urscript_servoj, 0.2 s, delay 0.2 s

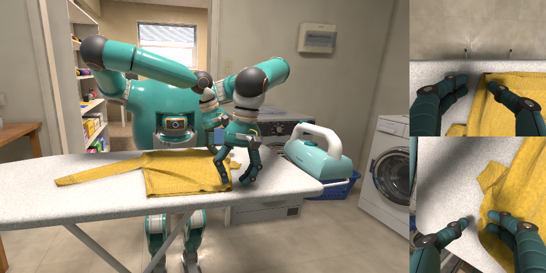R joints 141 36 -95 102 -68 51 -17, 416 139 913, 1 37 -93, 30 -89 -35, 30, tips 0 -24 145, 12 24 147, -12 22 146. L joints 132 48 -100 68 -62 78 -49, 622 100 908, 0 -10 -99, -4 -99 10, 31, tips 0 25 145, 12 -23 146, -12 -23 146. Torso joints 368. Camera 1114 -94 1165, -94 22 -28, 22 98 2
servoj([2.4562, 0.6322, -1.6583, 1.7845, -1.1843, 0.8980, -0.3020]) # right
rq_move(194) # right
set_thumb([0.000, -0.024, 0.145]) # right
set_index([0.012, 0.024, 0.147]) # right
set_middle([-0.012, 0.022, 0.146]) # right
servoj([2.3036, 0.8365, -1.7450, 1.1837, -1.0778, 1.3698, -0.8599]) # left
rq_move(193) # left
set_thumb([0.000, 0.025, 0.145]) # left
set_index([0.012, -0.023, 0.146]) # left
set_middle([-0.012, -0.023, 0.146]) # left
set_torso([0.368])

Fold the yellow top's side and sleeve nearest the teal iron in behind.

servoj([2.4716, 0.6338, -1.6354, 1.7615, -1.1470, 0.9294, -0.2875]) # right
rq_move(193) # right
set_thumb([0.000, -0.024, 0.146]) # right
set_middle([-0.012, 0.023, 0.146]) # right
servoj([2.3101, 0.8443, -1.7526, 1.1850, -1.0914, 1.3824, -0.8642]) # left
